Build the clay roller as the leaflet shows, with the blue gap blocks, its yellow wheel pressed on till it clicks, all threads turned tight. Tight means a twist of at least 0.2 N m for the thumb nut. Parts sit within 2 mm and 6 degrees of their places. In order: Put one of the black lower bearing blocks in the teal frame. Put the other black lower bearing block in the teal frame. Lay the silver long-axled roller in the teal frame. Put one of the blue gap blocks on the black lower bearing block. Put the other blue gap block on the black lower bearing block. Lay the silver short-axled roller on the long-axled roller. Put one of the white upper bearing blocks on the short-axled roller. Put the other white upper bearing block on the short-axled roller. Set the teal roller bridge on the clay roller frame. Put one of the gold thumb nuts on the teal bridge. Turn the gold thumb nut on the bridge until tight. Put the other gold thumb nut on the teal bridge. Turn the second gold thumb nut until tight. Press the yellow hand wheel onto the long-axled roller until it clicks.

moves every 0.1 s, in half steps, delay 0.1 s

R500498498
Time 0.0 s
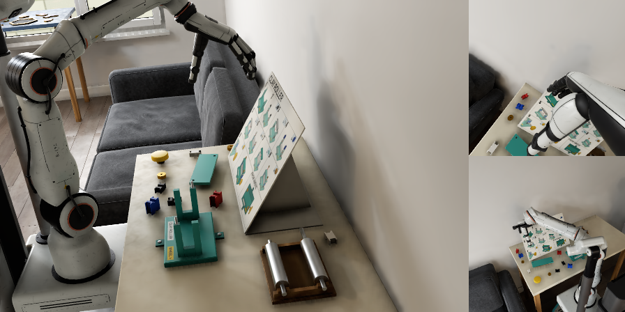C528 R482618606500600500599500511136t521485675i530648677m506649678r482650673l460647646e380588528

R500494498
R500486498e500486500
R500472498e498470498
R500460498e500460498
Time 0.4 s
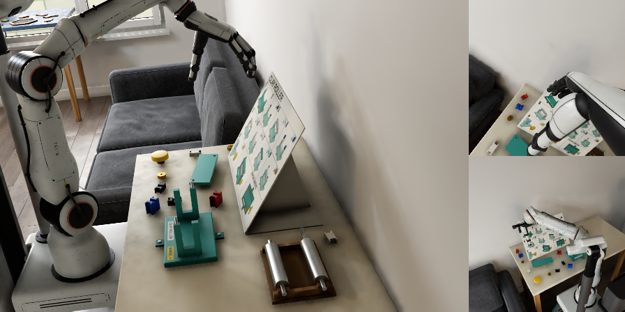C528 R482616606500600500599500511136t521485675i530648677m506649678r482650673l460647646e380587528

R499450496e500458502
R499448496e502458502
R500450498e502458502
R500456498e500458500
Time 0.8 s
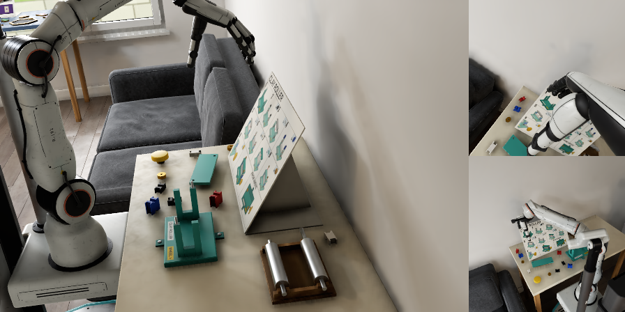C528 R482606605500600500599500511136t521485675i530648677m506649678r482650673l460647646e380578529

R500458498e500458500
R500456498e500458500
R498458498e500460500
R498462498e500460498
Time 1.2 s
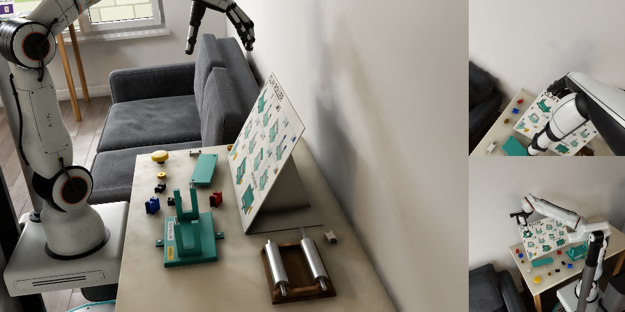C528 R482596606500600500599500511136t521485675i530648677m506649678r482650673l460647646e380569529

R500458498e500458500
R500456498e500458500
R499460496e500460500
R500466498e498460498
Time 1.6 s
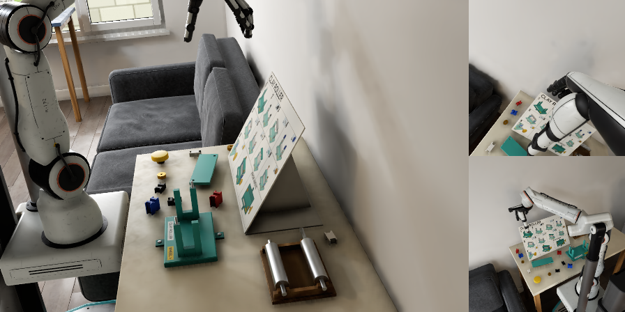C528 R482587606500600500599500511136t521485675i530648677m506649678r482650673l460647646e380560529

R500476498e497464496
hold
hold
hold
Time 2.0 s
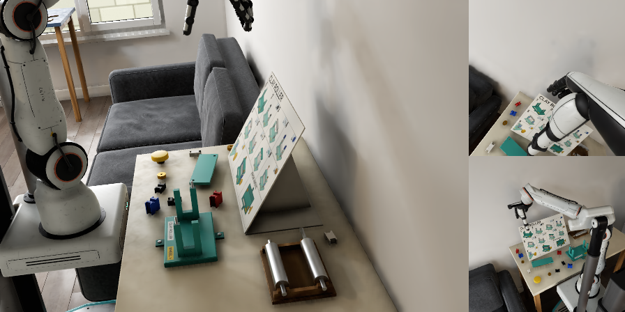C528 R482584606500600500599500511136t521485675i530648677m506649678r482650673l460647646e380553528

hold
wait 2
Ri501500500r500497501
Ri502500500m501500500r500465500l501486506
Ri503500500m502500500r501423476l505444506
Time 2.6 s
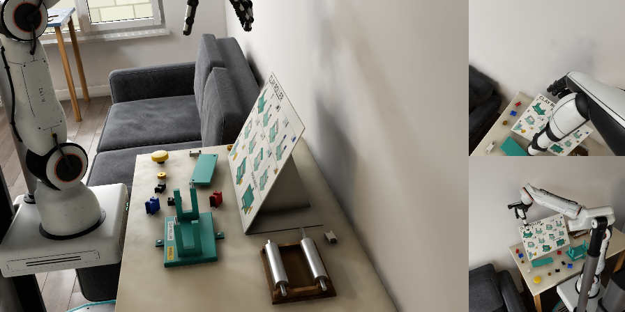C528 R482584606500600500599500511136t521485675i530648677m506649678r482649673l460647646e380553528

Rm503500500r503420439l510414475
Rr503452432l509431438
Rr502486455l505471442
Rr501498484l500498467
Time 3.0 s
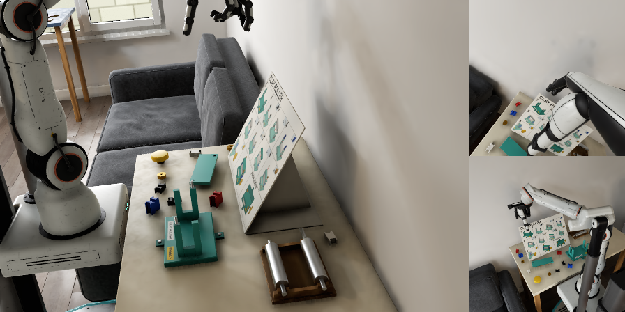C528 R482584606500600500599500510136t521484675i533648677m509649678r485558615l470557619e380553528

Rl501501493
R499504496t500503501i501494501m500497500r500501494l500501495
R495528497500504500500t500509501i501488501m500491500
R493554495500508500500t500511501i500486500m500488500
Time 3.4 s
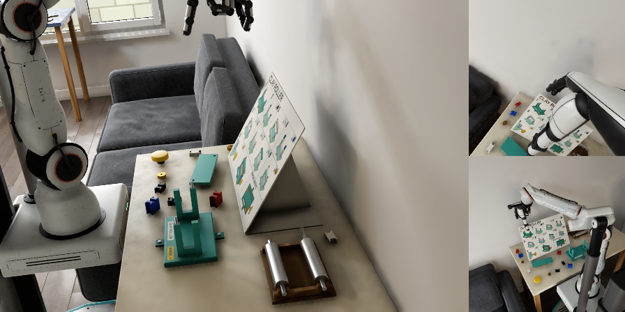C528 R482584606500600500599500511136t521485675i533646678m509648678r486556598l470555588e380553528

R491578496500510500500t500511500i500489500m500488500
R489594496500512498500t500511500i500489500m500488500
R487602494500514498500t500512500i500487500m500488500
R487600494502514500500t500513500i500488500m500488500
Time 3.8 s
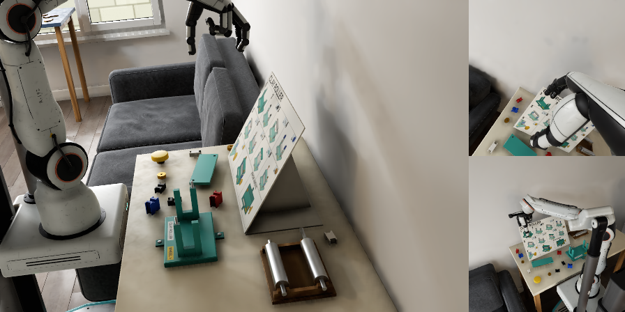C528 R481600605501600500600499503109t521500677i534629678m509633678r486557594l469555585e377553525

R489600494502514500500t500512500i500488500m500488500
R489602494500514498500t500511500i500488500m500488500
R489600496500514498500t500510500i500488500m500488500
R487598496500514500500t500510500i500488500m500488500
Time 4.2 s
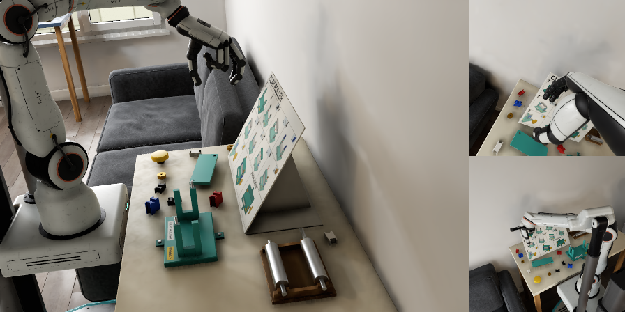C528 R478624604501600500600499492077t521516677i534612678m509616678r486557594l469555585e376553524

R489596494500512500500t500510500i500488500m500488500
R491586494500510500500t500510500i500488500m500488500
R493562495500508500500t500510500i500495500m500488500
R493542497500506500500t500510500i500496500m500495500
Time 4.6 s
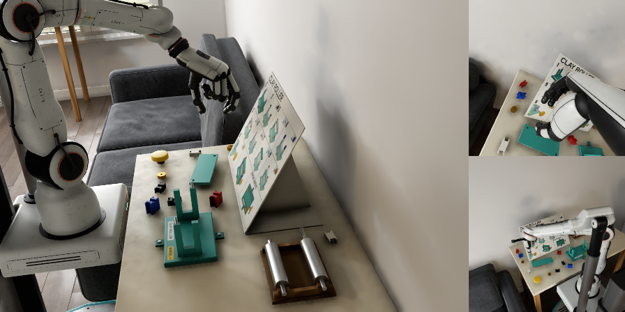C528 R476645604501600500599499483049t521528677i534596678m509601678r486557594l469555585e379553527

R496518499t500499500
R498504498t500507498i499494498m500495498r500500498l501500498
Rt500502500i500500499m500498500r501500500l501500500
Rt500504500i500502500r500500501
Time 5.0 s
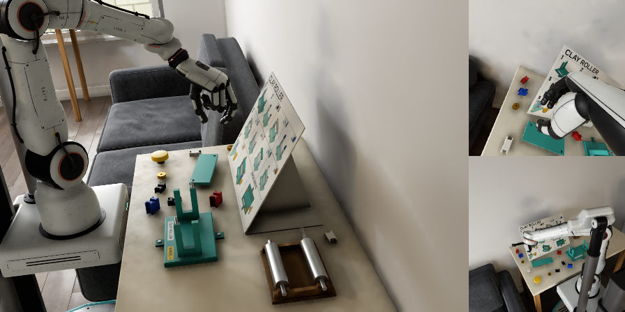C528 R475650604501600500598499480036t521535676i533591678m509594678r486557593l470555584e380553528

Rt500502501r500500501l500500501
Rt501511497i499495499m500494498r499500498l500500498
R501498496t500501500i500500501m501500500r499500500l500500499
R501496496r500500501l500500501
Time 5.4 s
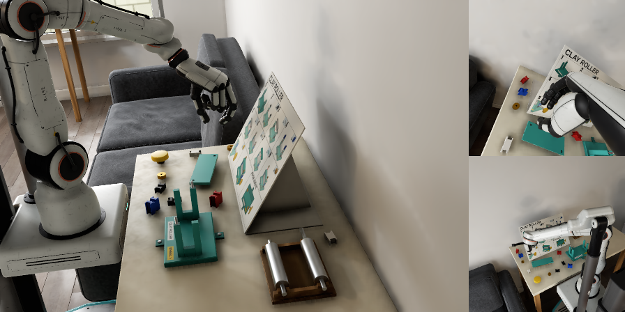C528 R475650604501600500598499480028t522542676i533591677m509591677r486557593l470555584e380553528

Ri501503501m500503501r500500501l500500501
hold
hold
B499499500
B494495500
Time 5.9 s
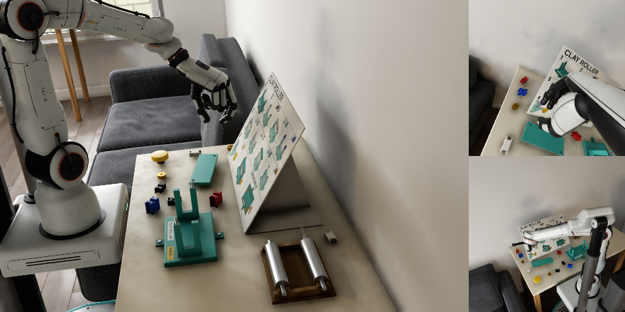C528 R475650603501600500598499480031t522540676i534593678m509592678r486557594l469555585e380553528

B484487500
B473479500
B464472500
B458467500
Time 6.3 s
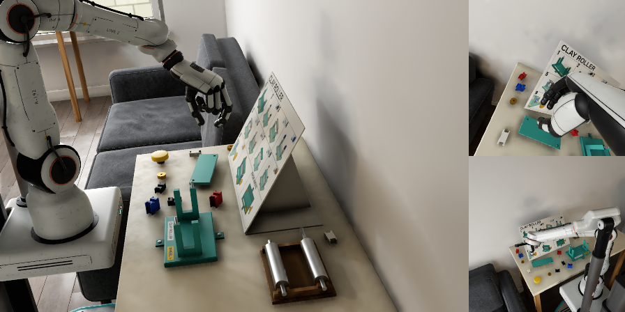C528 R470650598501600500598499480031t522540676i534593678m509592678r486557594l469555585e374553522

B454463501
B453462501
B452463500
B456466500
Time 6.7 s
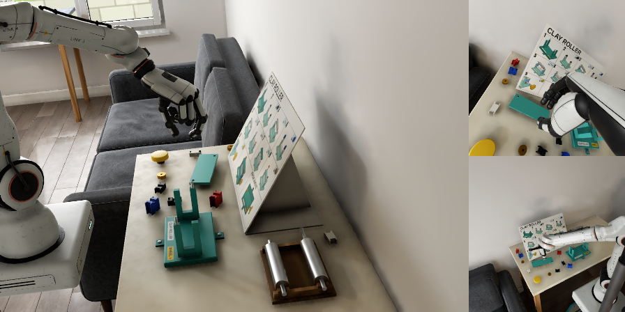C528 R451650580501600500598499480031t522540676i534593678m509592678r486557594l469555585e356553505

B462470500
B471477500
B481484500
B491493500
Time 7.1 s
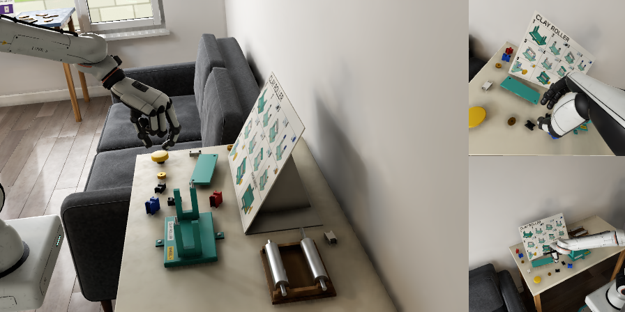C528 R436650565501600500598499480031t522540676i534593678m509592678r486557594l469555585e341553490

hold
hold
hold
hold
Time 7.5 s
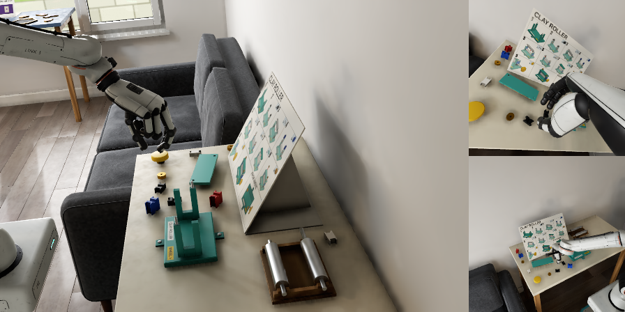C528 R434650564501600500598499480031t522540676i534593678m509592678r486557594l469555585e339553488

R495526497500504500500
R493558495500508500500
R491582496500510500500
R489586496500512498500
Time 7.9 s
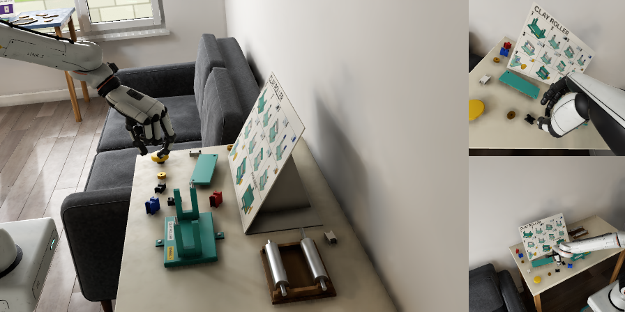C528 R433656563501600500597499477031t522540676i534593678m509592678r486557594l469555585e340553490

R491570496500510498500
R493542497500506500500
R495520497500504500500
R497508496
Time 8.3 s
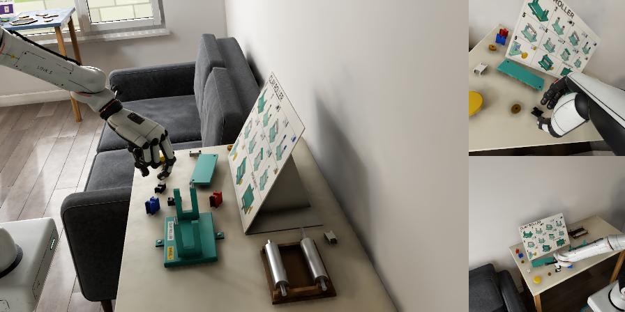C528 R432671563501600499596498471031t522540676i534593678m509592678r486557594l469555585e345554497

hold
hold
hold
R509512496
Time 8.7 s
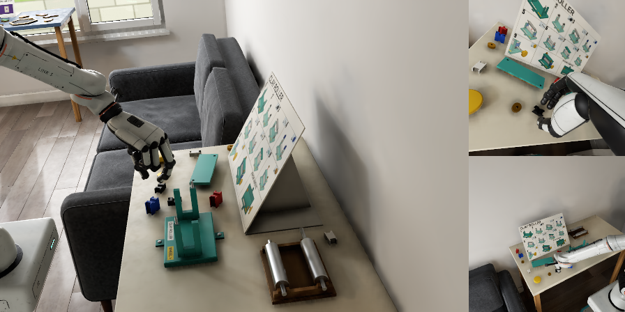C528 R431673563502600499595498470031t522540676i534593678m509592678r486557594l469555585e346554498

R519528494
R518532497500498500500
R508528499
R502524498
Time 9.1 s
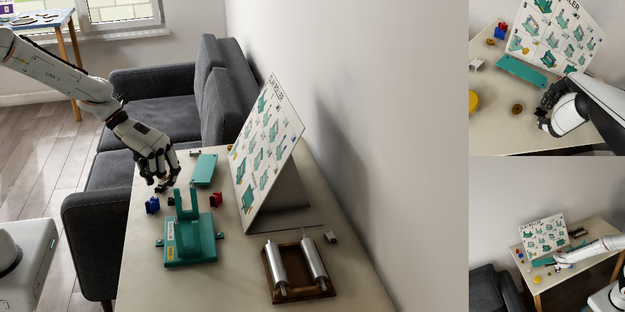C528 R434678562501600499596499471031t522540676i534593678m509592678r486557594l469555585e349554501

R499522496502500500500
hold
R499506496
hold
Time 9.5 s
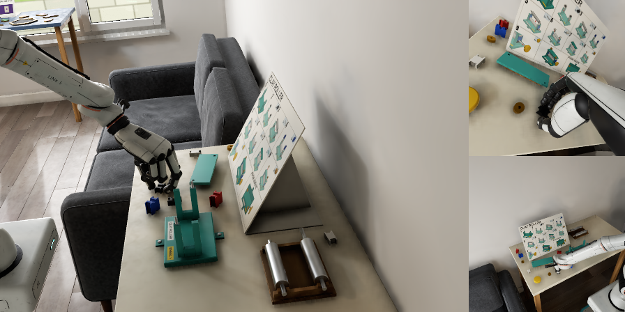C528 R435681562501600500596499471031t521540676i534593678m509592678r486557594l469555585e350555502

hold
R499502496t500505500i500494500m500495500
R499500496t500511500i500488500m500489500
Rt500504499i499498499m500499499
R500500498t501510497i499496498m500496498r500501497l501501497
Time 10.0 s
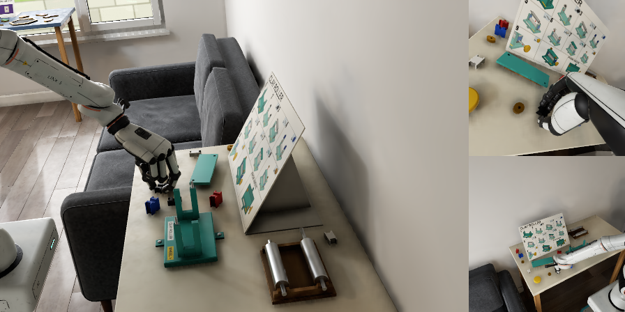C528 R435681562501600500596499471017t521546677i534585678m509585678r486557594l469555585e350555502

Rt501515496i499494498m500494498r500500496l501501496
Rt501514497m500492498r500500496
Rr500500496l501501496
Ri499494498r500500496
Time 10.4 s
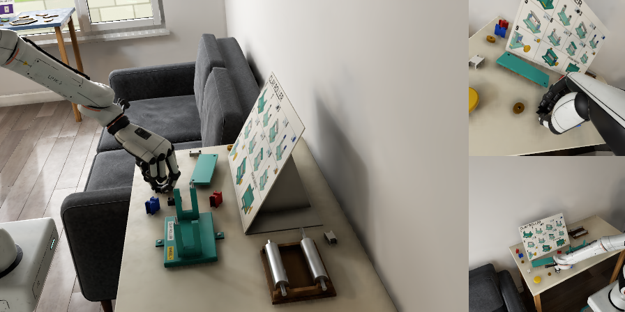C528 R435681562501600500596499471014t522550676i534584678m509585677r486557589l470557581e350555502

R500496498r500501496l501501497
R500478498r500501496l500501497
R499458496500502500500
R504448487500508500500r500501496l500501497
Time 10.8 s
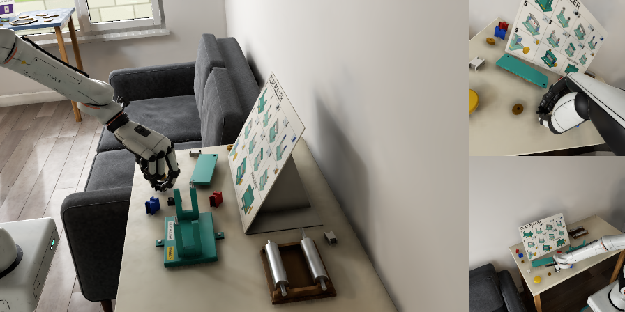C528 R435678562501600500596499470013t522549676i534584678m509585677r486558584l470558576e349555501

R512446475500516500500
R520456464500526500500r500501497l500501497
R524468455500534500500
R526474451498536500500r499502499
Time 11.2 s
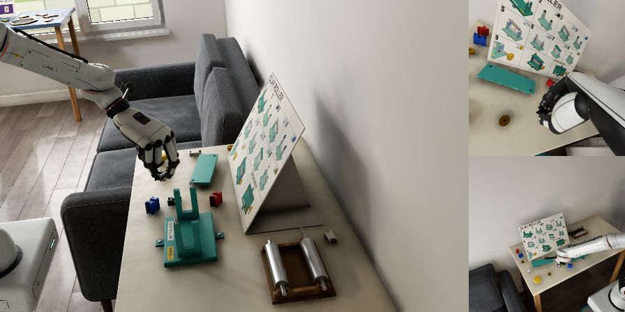C528 R438668556502600500590499456013t522549676i534584677m509584677r486559581l469559573e346554497

R525474449498538500500
R526474451498538500500
R526474451498536500500r500502499
R527472448498538500500
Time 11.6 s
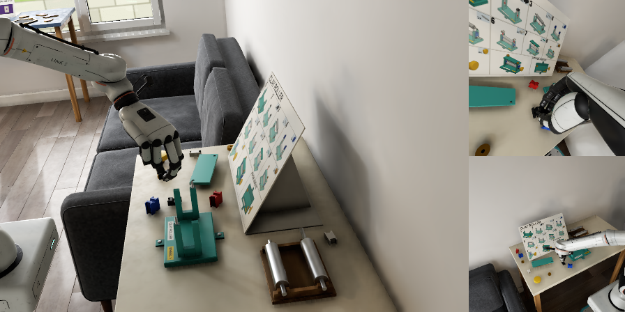C528 R443662546501600500574499433013t522549676i534584677m509584677r486560580l469560572e348554498

R528474450498538500500
R526474451498536500500
R525474449498536500500
R525474449498538500500
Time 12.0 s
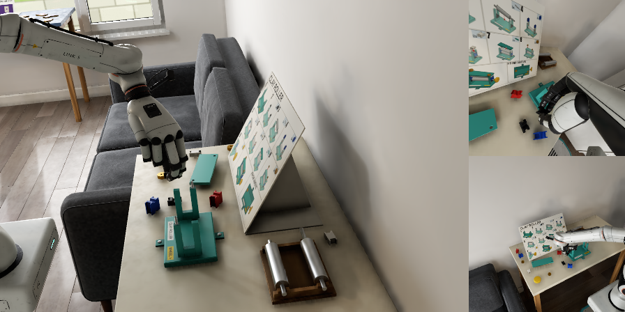C528 R449656535501600500552500415013t522549676i534584677m509584677r486561579l469560572e352555499

R526474451498538500500
R528474450498536500500
R526476451498536500500
R522488455498532500500
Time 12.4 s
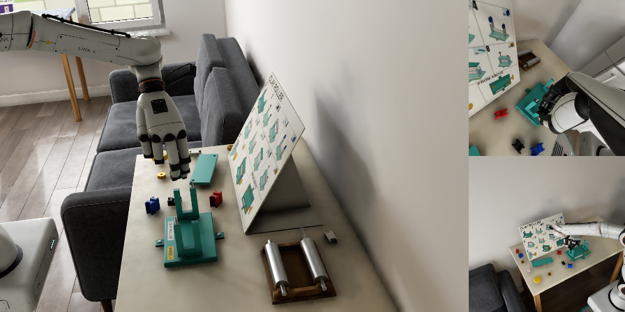C528 R455651524500600500527500404013t522549676i534584677m509584677r486562579l469560572e357556501

R520502462498526500500
R510518478498516500500
R503524491
R498520498
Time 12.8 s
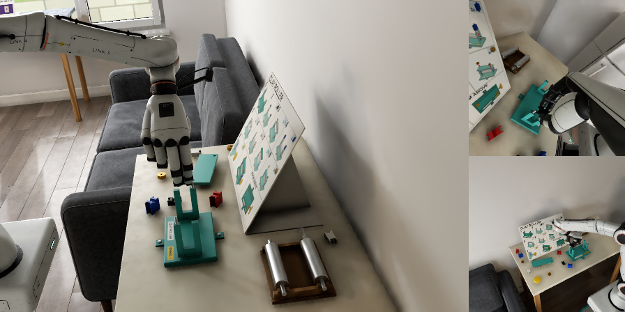C528 R458652518499600499510500401013t522549676i534584677m509584677r486562579l469560572e363557502

R498508498
R498502498
hold
hold
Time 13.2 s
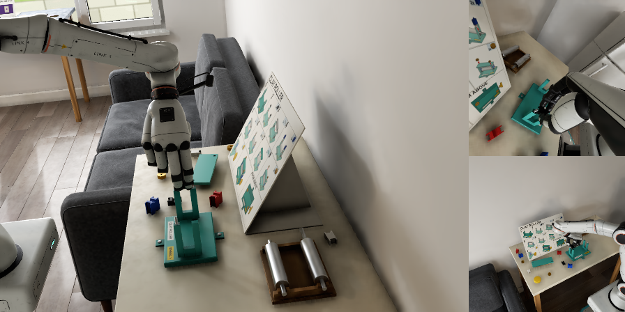C528 R458654518500600499511499401013t522549676i534584677m509584677r486562579l469560572e364558503

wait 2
R500500500502502500500
hold
R498502498504502499500
R498502498t502513496
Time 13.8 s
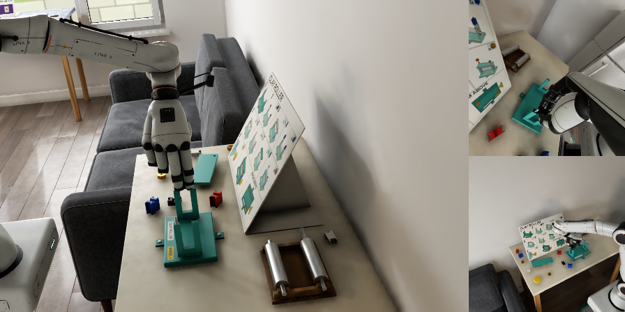C528 R458655518500600500510500400013t522549676i534584677m509584677r486562579l469560572e365558503

R498502498504502499500
R498502500
R498502500504502499500
R498504500
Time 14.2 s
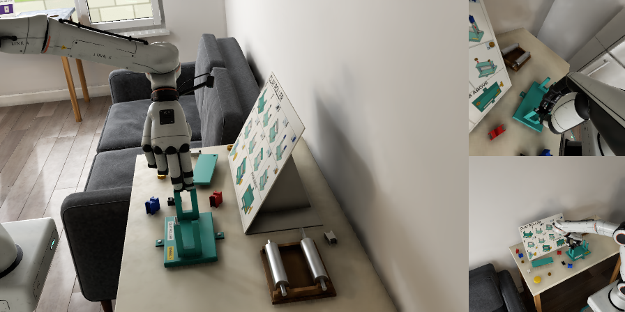C528 R458656519500600502508502400013t522549676i534584678m509584677r486562579l469560572e364558502

R498506498
R500508498
R500508498
hold
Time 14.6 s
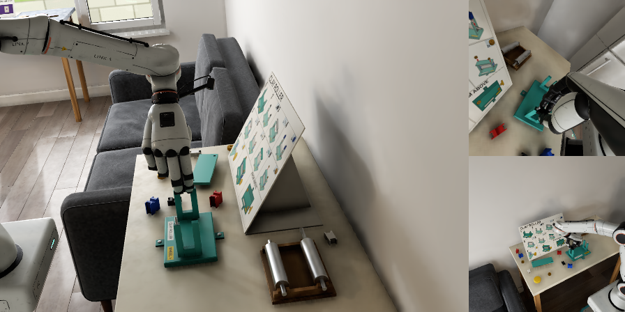C528 R458657519500600503508503400013t522549676i534584678m509584677r486562579l469560572e365558503

hold
hold
R497516496
R497534496
R499542496
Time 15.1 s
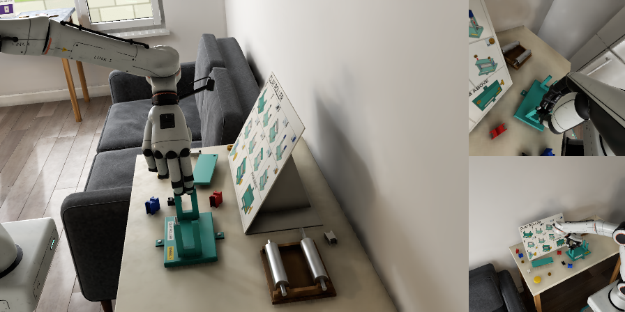C528 R458659519500600503508503400013t522549676i534584677m509584677r486562579l469560572e365558503

R499540496
R497538496
R497536496
R497528496
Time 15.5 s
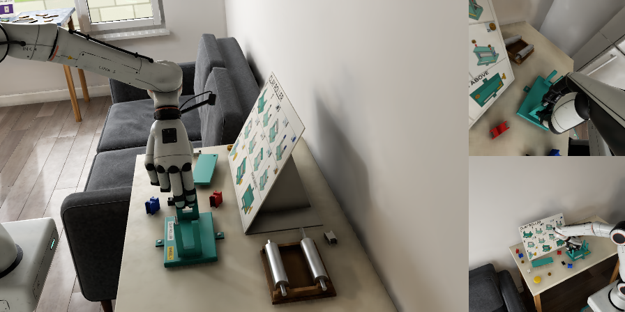C528 R458668519500600503508503400013t522549676i533584677m509584677r486562579l469560572e368559504

R497520496502500502500
hold
R499502496500500500500
hold
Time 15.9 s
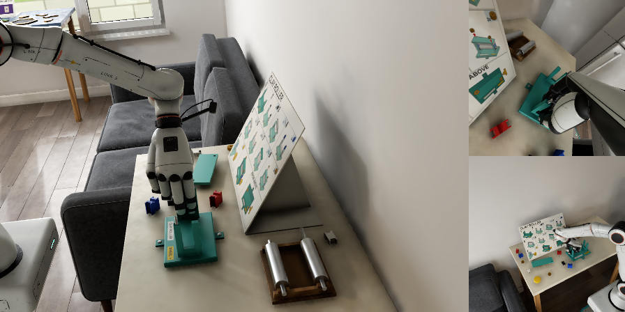C528 R458673519500600504508504400013t522549676i533584677m509584677r486562579l469560572e369560505

hold
R500498498
hold
hold
hold
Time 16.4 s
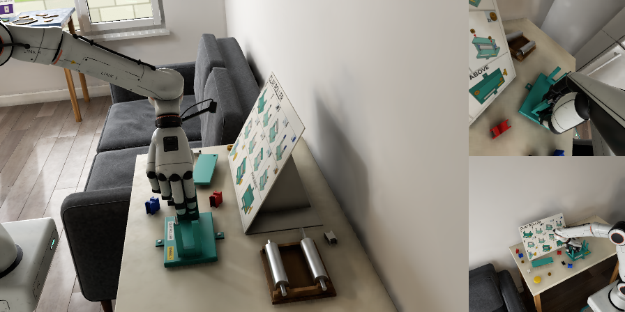C528 R458673519500600504508504400013t522549676i533584677m509584677r486562579l469560572e369560505

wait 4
Rm499495498
Rt501506498i500498499m500498499
Rt500499500i500501500m501500500
Rm500501500
Rt500499500i500502500m500502500
Rt500498500i500502500m500502500r501500500l499500500
Rt500497500i500504500m500503500
Rt500494500i500505500m500505500r500500504l500499502
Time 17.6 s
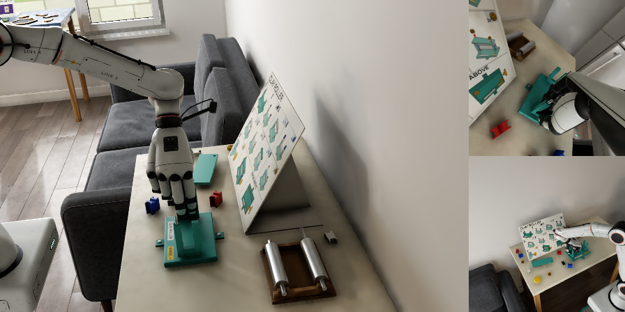C528 R458673519500600504508504400018t521547676i534586677m510586677r486562579l468560572e369560505

Ri500505500m500505500r499496508l502497507
Ri500503501r499498505l502496507
Rm499502501r500498508l501498507
Rt500499501r500499507l500500504
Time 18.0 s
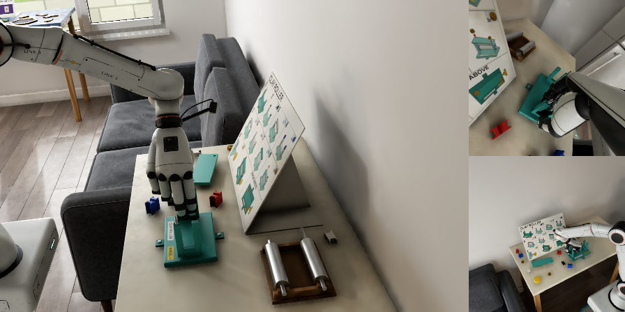C528 R458673519500600504508504400029t521541676i534592678m510592677r486559586l469556578e369560505

Rr500498505l500501504
R498482498i500501500r500500502l501500503
R498460498r500500501
R498436498
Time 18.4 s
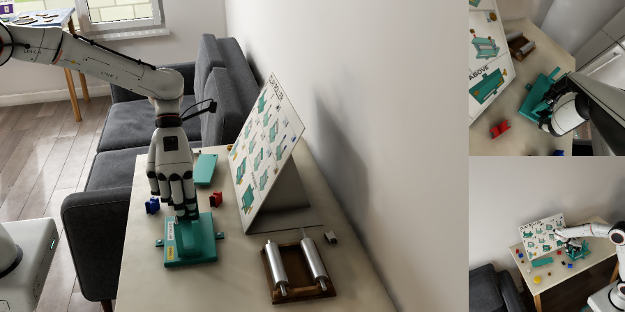C528 R458671518500600504508504400031t521540677i534592678m509593678r486557593l469556584e369560505

R498422498
R495418507
R487428521498502500500
R478460545496504501500
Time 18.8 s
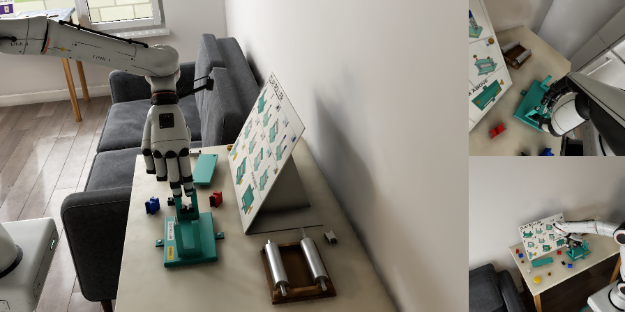C528 R457656519500600504508504400032t521540677i534593678m509593678r486557593l470556584e364557502

R466504571496506501500
R468540583494506501500
R478562581494506501500
R486572568498506500500
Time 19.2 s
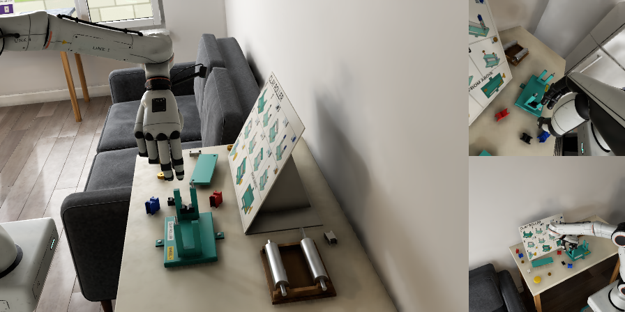C528 R452654533500600500504500400032t521540677i534593678m509593678r486557593l470556584e365559507

R484576556500506502500
R483562540
R486544523500500500500
R489526508
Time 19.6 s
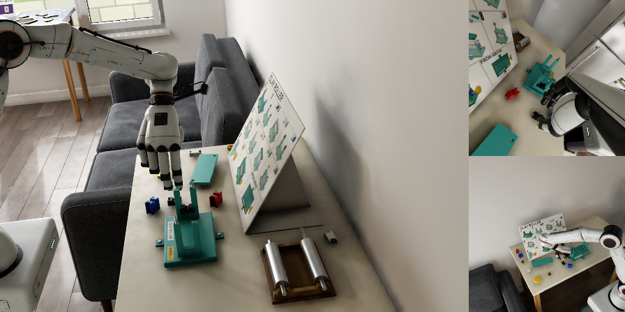C528 R449669545500600498500498400032t521540677i534593678m509593678r486557593l470556584e372564517

R494512503
R496504501
hold
hold
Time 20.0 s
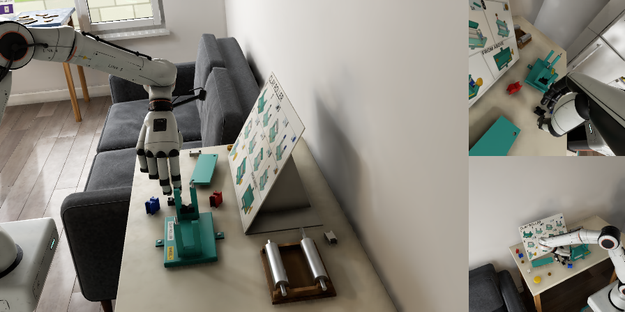C528 R447673547500600498500498400032t521540677i534593678m509593678r486557593l470556584e373565519

R499500496
R495510485
R494524477
R494530481
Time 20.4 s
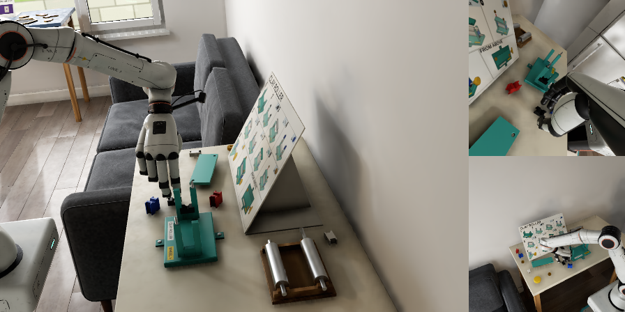C528 R447675545500600498500498400032t521540677i534593678m509593678r486557593l470556584e373565518

R496528489
R497524494
R499520496
R499512496
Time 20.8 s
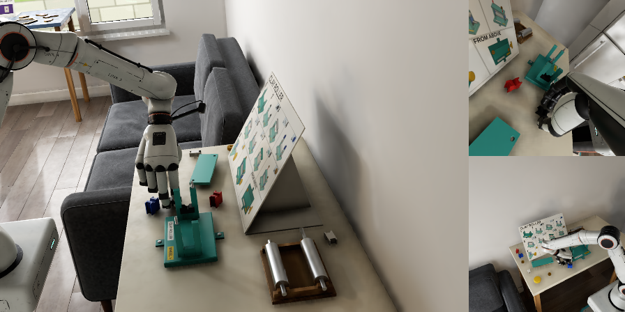C528 R446681543500600498500498400031t521540677i534593678m509593678r486557593l470556584e374566519

hold
R497508496
Rt502500500
Rt501503500i500496500m500497500
R497504496t501508500i500491500m500491500
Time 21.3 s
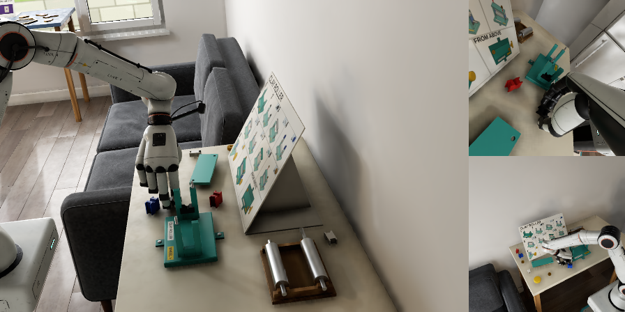C528 R446681543500600499500499400031t520541676i534593678m509593678r486557593l470556584e373565518

R497500496t501501500i500499500m500499500
R499500496t501508499i499497499m500497499r500500499l500500499
R499500496t501513497i499494498m500495498r500500496l500500496
Rt502517496i499491498m500491497l501501496
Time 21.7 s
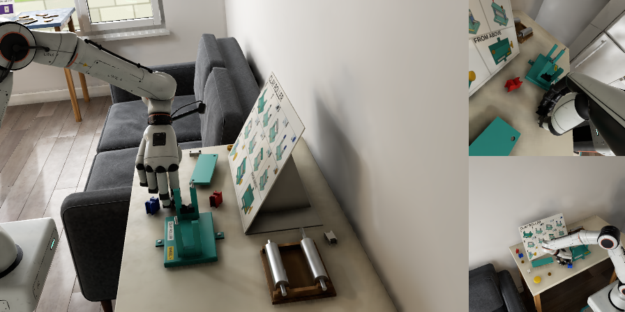C528 R446681543500600499501499400020t521546676i533587678m509588678r486557593l470556584e374566519

R497498496500500500500r500500496l501501496
Ri499494498r500500496l501501497
Rt501512496r500500496l501501497
R500496498i499494498r500501496l500501497
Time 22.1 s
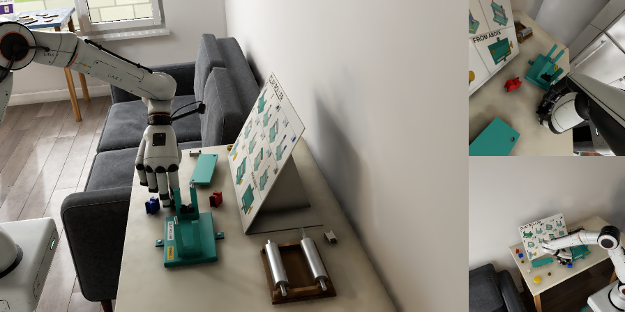C528 R446681543500600498501498400014t522550676i533584677m509585677r486557587l470557578e374566519

R500480500r500501496l500501497
R498460502
R493446497500498500500r499501496l500501497
R486440488
